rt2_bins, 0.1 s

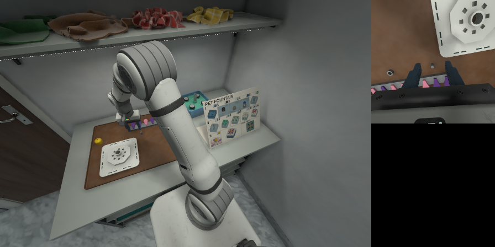R 552 191 141, 4 -1 -100, 19 98 0, 48. Base. Camera -4 117 707, 61 -28 -74, -41 -91 0

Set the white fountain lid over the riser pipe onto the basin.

0 120 148 123 129 130 133 143 128 128 128
